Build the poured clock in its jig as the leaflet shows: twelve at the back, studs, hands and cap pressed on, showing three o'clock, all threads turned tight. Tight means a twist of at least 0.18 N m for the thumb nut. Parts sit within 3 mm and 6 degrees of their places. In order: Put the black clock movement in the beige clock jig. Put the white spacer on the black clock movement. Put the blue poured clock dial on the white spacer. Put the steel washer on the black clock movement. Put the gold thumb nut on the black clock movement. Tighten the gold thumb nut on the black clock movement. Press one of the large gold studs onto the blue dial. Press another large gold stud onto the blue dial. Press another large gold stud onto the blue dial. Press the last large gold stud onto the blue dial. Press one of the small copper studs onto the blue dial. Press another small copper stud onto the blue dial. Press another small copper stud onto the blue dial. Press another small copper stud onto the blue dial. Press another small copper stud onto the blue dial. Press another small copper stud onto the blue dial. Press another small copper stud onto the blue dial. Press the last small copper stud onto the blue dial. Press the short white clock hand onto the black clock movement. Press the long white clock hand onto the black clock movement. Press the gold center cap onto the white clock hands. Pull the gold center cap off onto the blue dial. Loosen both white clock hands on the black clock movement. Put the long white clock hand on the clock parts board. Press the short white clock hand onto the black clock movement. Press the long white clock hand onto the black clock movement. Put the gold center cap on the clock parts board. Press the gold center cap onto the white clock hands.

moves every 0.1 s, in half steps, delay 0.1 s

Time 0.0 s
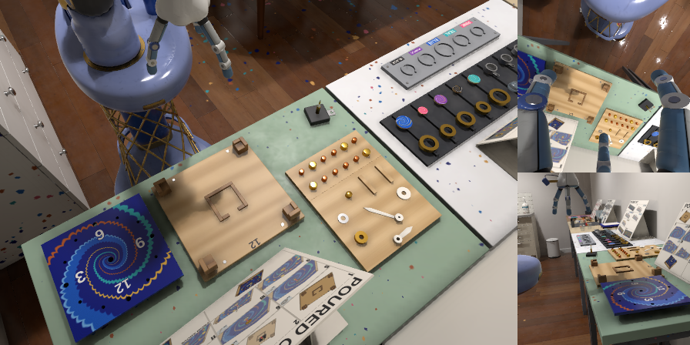C560 R468617378500600500589500545142t500418647i571541647m429541647e408532428

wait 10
R500496500t500506500i495497500m505497500
R500492500t500512500i490494500m510494500
Rt500511500i490494500m510494500
Rt500509499i491495499m509495499
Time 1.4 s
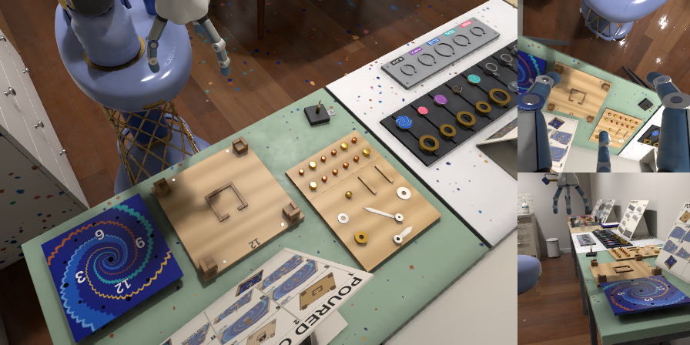C560 R468616378500600500589500545130t500427647i563537647m437537647e408532428

Rt500506500i491495500m509495500
Rt500505500i490495500m510495500
Rt500506500i490494500m510494500
Rt500507500i490494500m510494500
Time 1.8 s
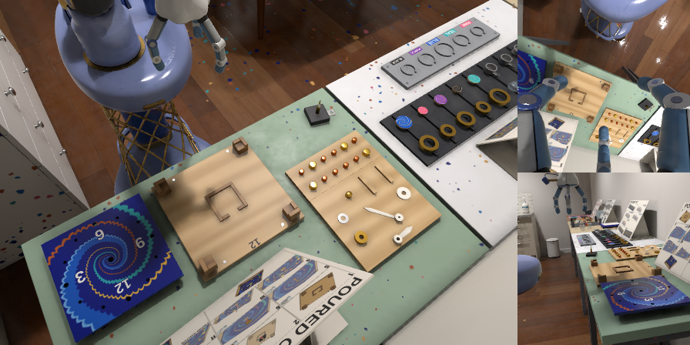C560 R468616378500600500589500545108t500435647i552530647m448530647e408532428

Rt500508500i490494500m510494500
R500496500t500508500i490494500m510494500
R500482500t500508500i490494496m510494496e500484500
R500466500t500508500i490494491m510494491e500466500
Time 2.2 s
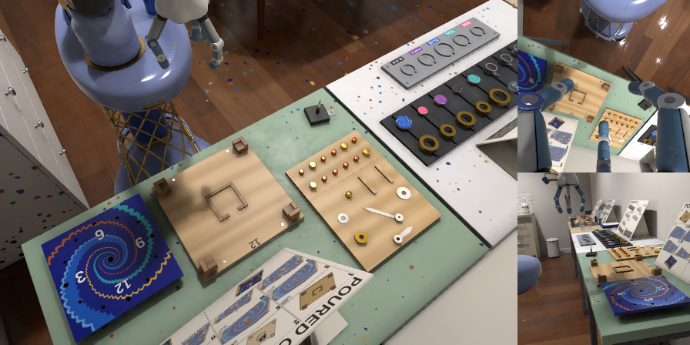C560 R468616378500600500589500545087t500443647i542524647m458524647e408532428

R500456500t500509500i490494488m510494488e500458500
R500452500t500510498i490494490m510494490e498458501
R500458500t500512493i490494494m510494494e500460500
R500468500t500512489i491495497m509495497e502460499
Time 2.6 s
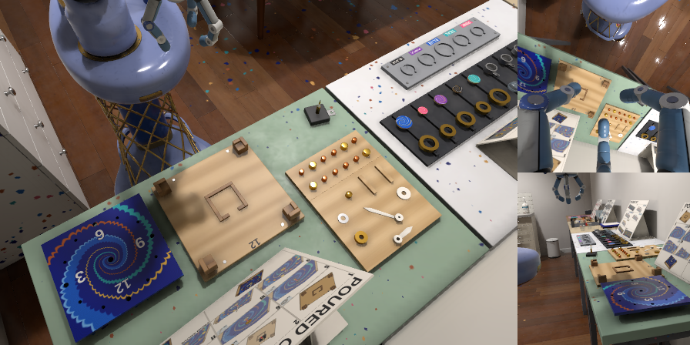C560 R468606378500600500589500545056t500456646i528516635m472516635e408524428

Rt500511488e502476499
Rt500510492
Rt500508496
Rt500507499
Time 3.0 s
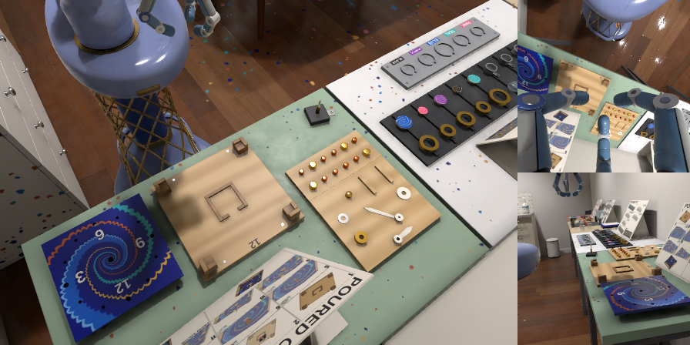C560 R468603378500600500589500545035t500470633i520512633m480512633e408519428

Rt500505500
Rt500497501i494497497m506497497
R503498501t500502500i499500500m501500500
R520498504
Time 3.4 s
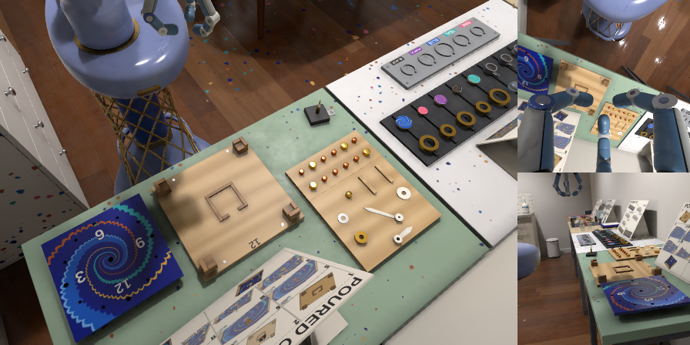C560 R468603378500600500589500545029t500474633i518510631m482510631e408519428

R543500511i503501501m497501501
R573500519
R598500525
R614500529
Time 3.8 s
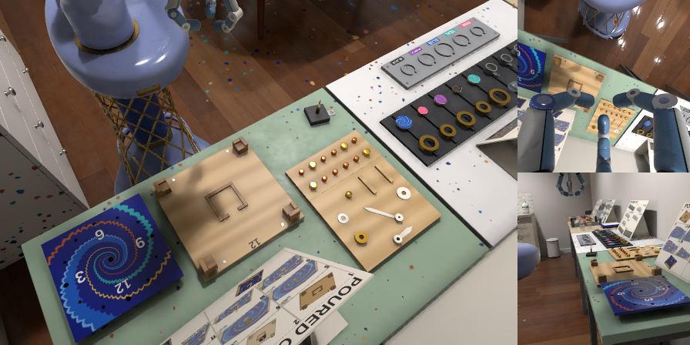C560 R480603381499600500589501545030t500477633i520511632m480511632e413519425

R621500531
R624504532
R624512534
R617530532
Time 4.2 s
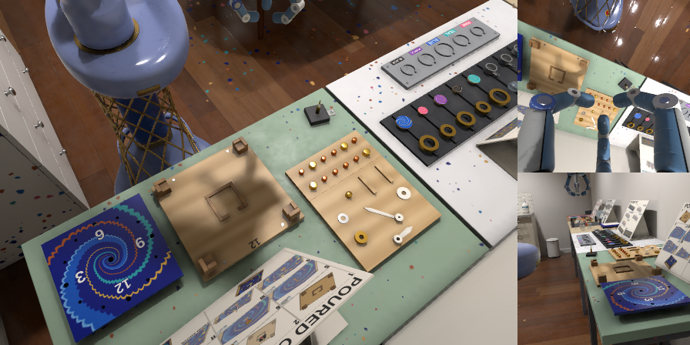C560 R506603388498600500589502545030t500477633i520511632m480511632e430524416

R612550529
R595574522
R579596519
R559610515
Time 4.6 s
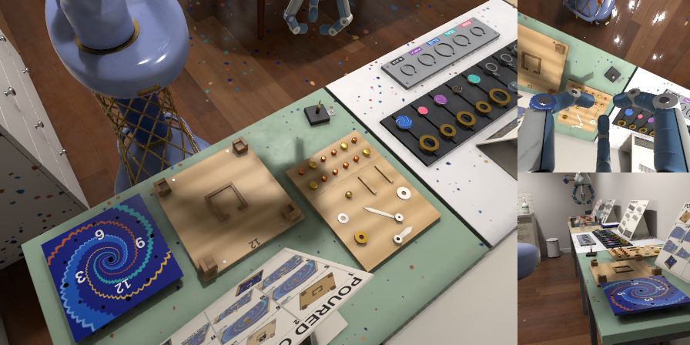C560 R529616394498600500589502545030t500477633i520511632m480511632e450535411

R545618511e558550496
R533620506e549548497
R523624505e546550494
R513620502
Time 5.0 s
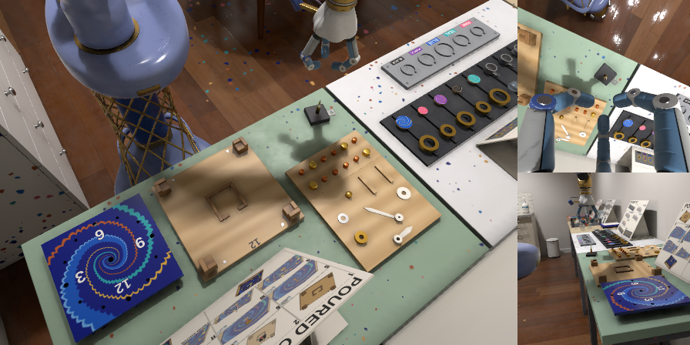C560 R538639396499600500589501545030t500477633i520511632m480511632e464547409

R507612502
R504588499
R501558497
R499528498
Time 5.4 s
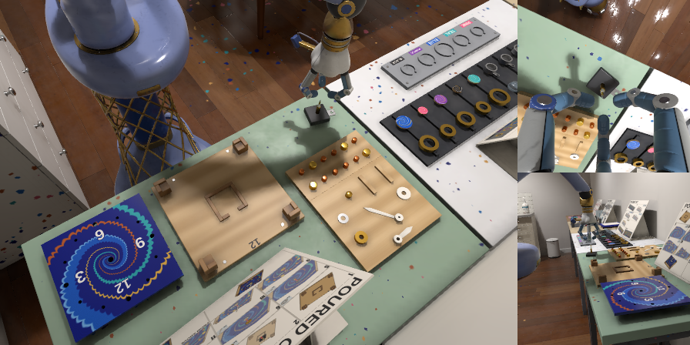C560 R540664396499600500589501545030t500477633i520511632m480511632e472557408

hold
hold
hold
hold
R499514498
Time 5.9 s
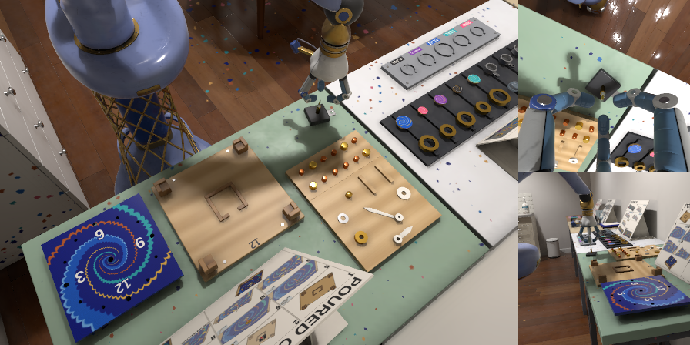C560 R540666396500600500589501545030t500477633i520511632m480511632e473559407

R499528496502500499500
R499544496
R497552499
R500544500
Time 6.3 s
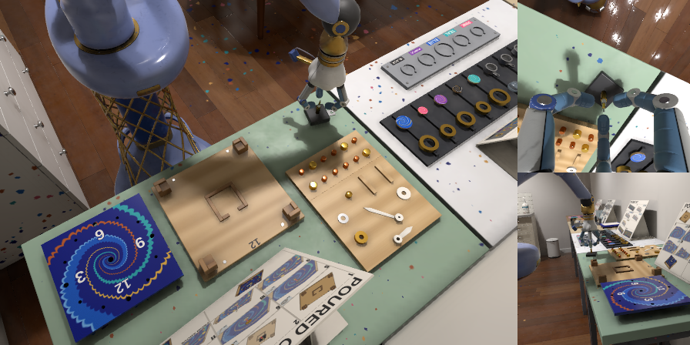C560 R540673396500600500589500545030t500477633i520511632m480511632e474562406

R500530500
R498516501
hold
hold
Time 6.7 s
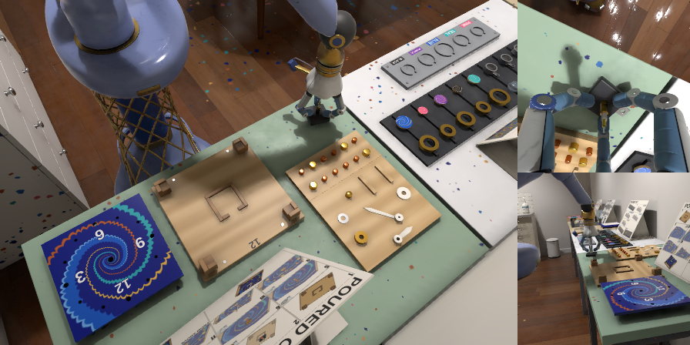C560 R540679396500600500589500545030t500477633i520511632m480511632e477566406

Rt500503500i498499500m502499500
Rt500505500i496498500m504498500
Rt500505500
Rt500504500i496498500m504498500
Rt500503500i496498500m504498500
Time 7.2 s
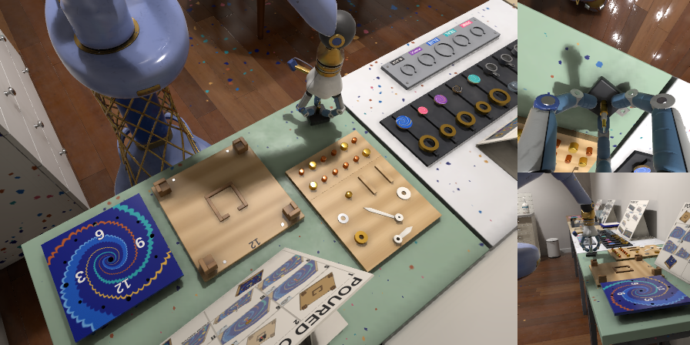C560 R540679396500600500589500545024t500481633i518510632m482510632e476566406

Rt500503500i496498500m504498500
Rt500504500i496498500m504498500
Rt500504500i496498500m504498500
Rt500504500i496498500m504498500
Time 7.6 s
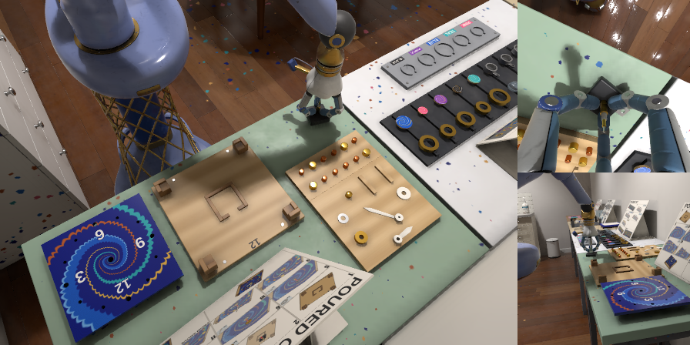C560 R540679396500600500589500545015t500485633i514508632m486508632e476566406

Rt500504500i496498500m504498500
Rt500505500i496498500m504497500
Rt500501499i498499499m502499499
Rt500503496i494497495m506497495
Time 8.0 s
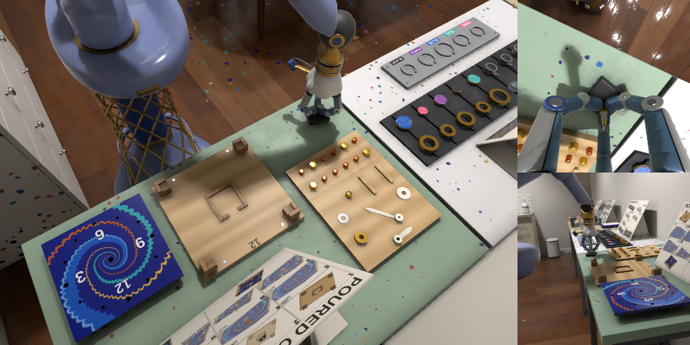C560 R540679396500600500589500545007t500489633i510506633m490506633e476566406

Rt500506494i490494491m510494491
Rt500507494m510494491
Rt500507496m510494493
hold
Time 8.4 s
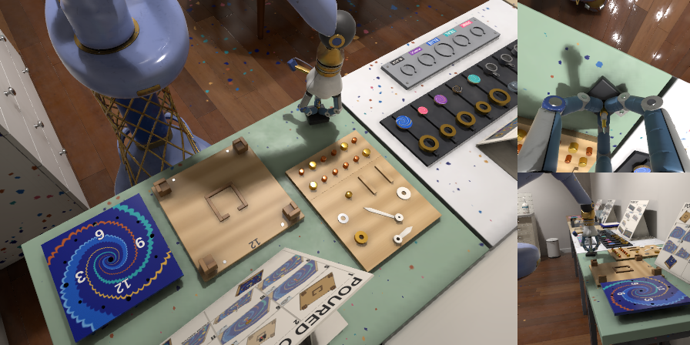C560 R540679396500600500589500545005t500490631i509505631m491505632e476566406

hold
R493484492499508498500
R483468478499516498500
R460466454499528498500
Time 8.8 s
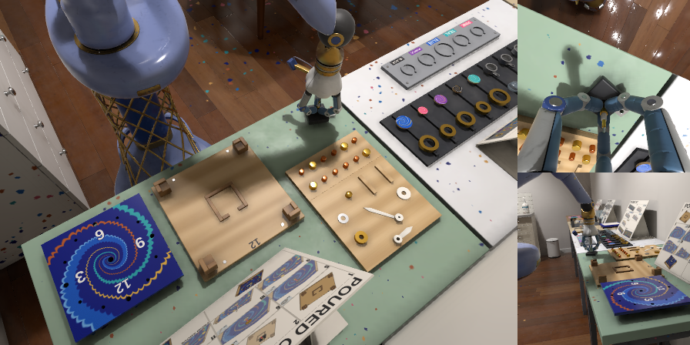C560 R539677395501600500591499542005t500490632i509505632m491505632e476565406

R438472430497540499500
R424482413497548499500
R415488405497552499500
R415494405497550499500
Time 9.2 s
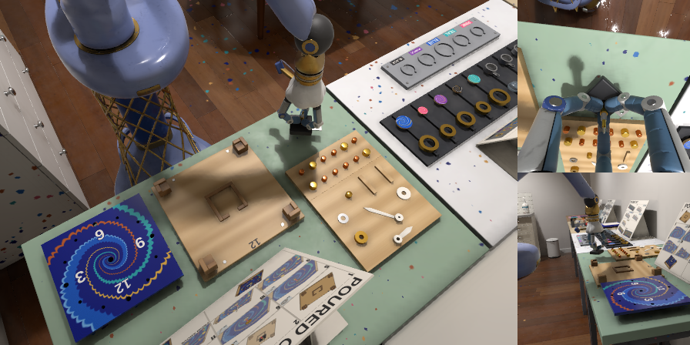C560 R525672379502600498599498511005t500490632i509505632m491505632e468555401

R416496407497550499500
R415498403497552499500
R417498405496550499500
R417498405496552499500
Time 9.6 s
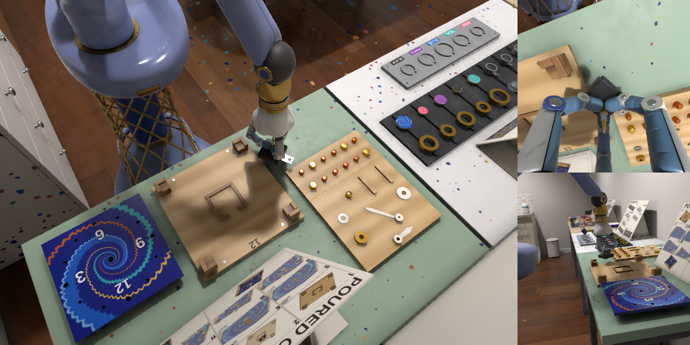C560 R506671358503600495596496473005t500490632i509505632m491505632e459550394

R416500407496552499500
R418500408496550501500
R428500418496544501500
R444500436496534501500
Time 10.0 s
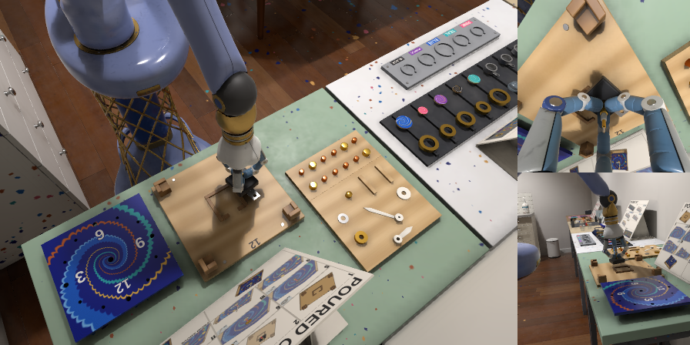C560 R488671338500600492579495439005t500490632i509505632m491505632e453549387

R461498456496522501500
R481498479498512501500
hold
hold
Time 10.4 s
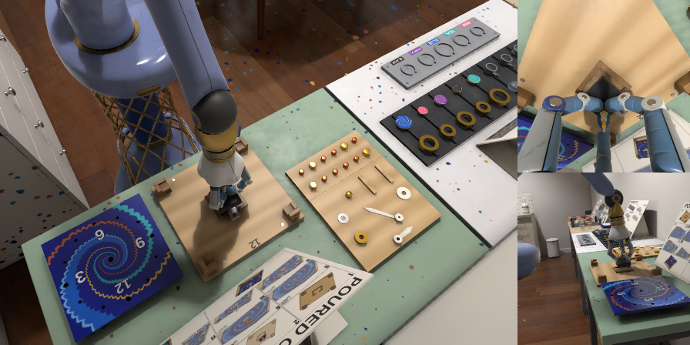C560 R481671330499600490569494428005t500490632i509505632m491505632e451550383

hold
hold
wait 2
R501506502498492501500
R500514506499486503500
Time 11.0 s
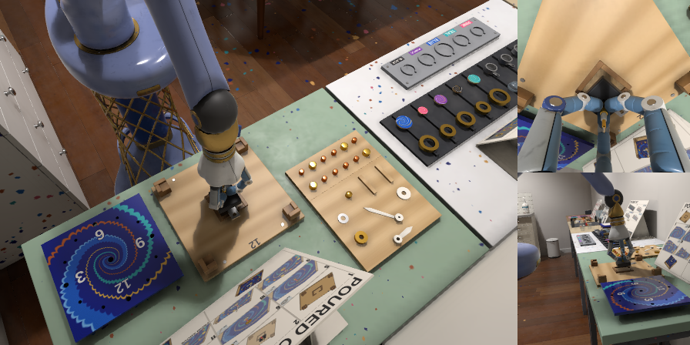C560 R481671330499599490569494428005t500490632i509505632m491505632e451550384

R499514504499488503500
R501512502
R501508504
R502504508
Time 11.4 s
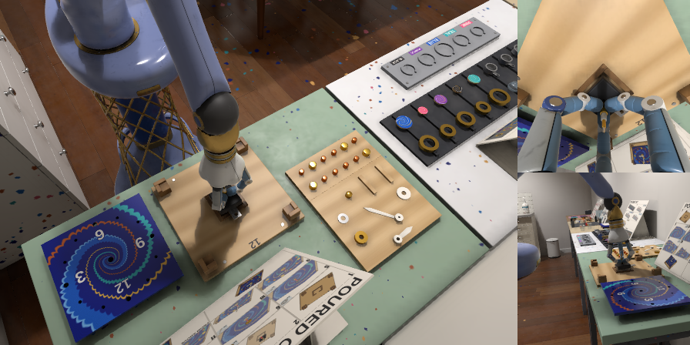C560 R481674330498599489574494433005t500490632i509505632m491505632e452552383

R501502504506500498500
R499504498511500496500
R499506496514500498500
R499506496514500498500
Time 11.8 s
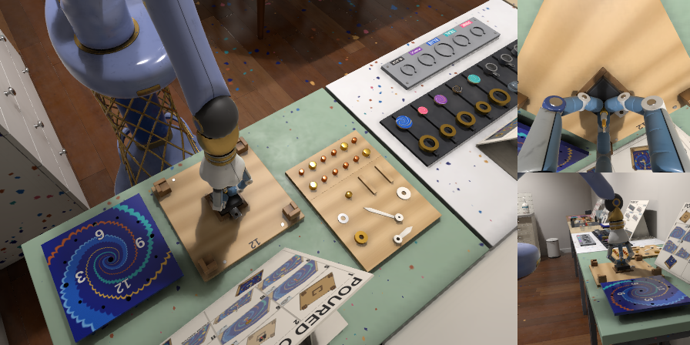C560 R481675331499600493574496433005t500490632i509505632m491505632e451553381

hold
R499500498
Ri492494494m510495492
hold
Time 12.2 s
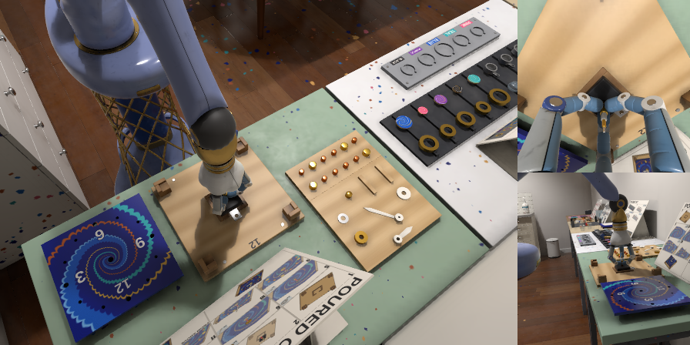C560 R481676331500600499574499433005t500490632i509505632m491505632e449555378

R499500498
hold
Rt500505496i493496495m508496494
Rt500502499i498498499m503499498
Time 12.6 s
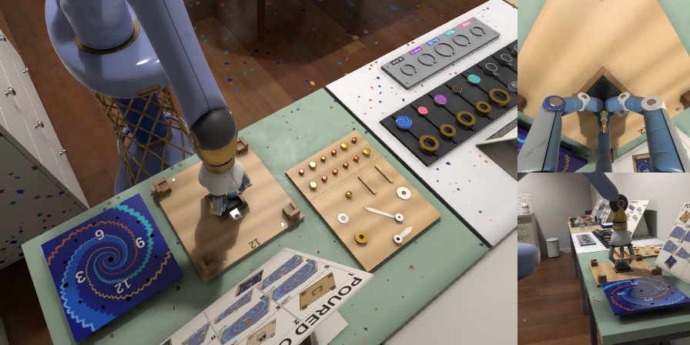C560 R481676330500600499574499433005t500490632i509505632m491505632e449555377

Rt500499500i501500500m499500500
Rt500499500i501501500m499501500
Rt500498500i502501500m498501500
Rt500498500m498501500
Rt500494500i505503500m495503500
Rt500493500i506503500m494503500
Ri505503500m495503500
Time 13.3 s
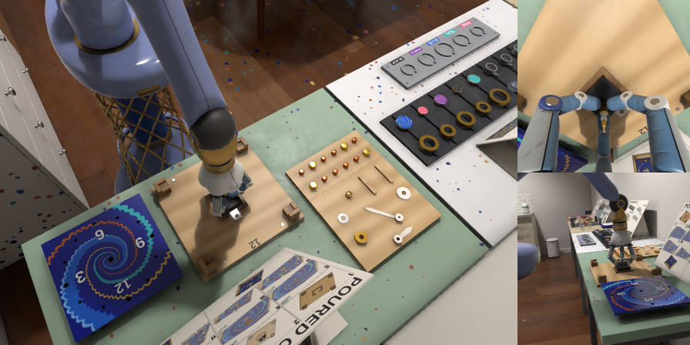C560 R481676330500600499574499433014t500485632i513507632m487508632e449555377

hold
hold
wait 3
R500482500e501490510
R498462501
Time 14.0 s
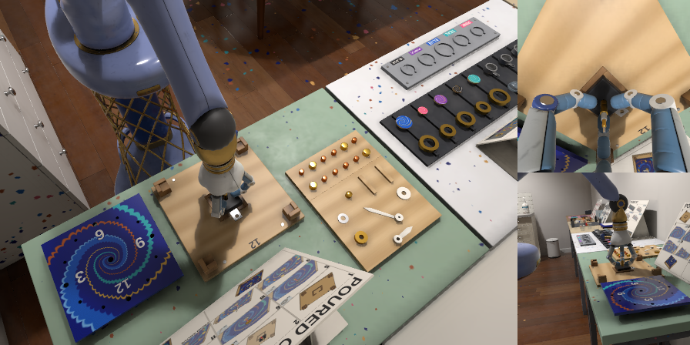C560 R481676330500600499574499433023t500481632i517510632m483510632e449555377

R499440503
R500426500
R500434500
R500454500
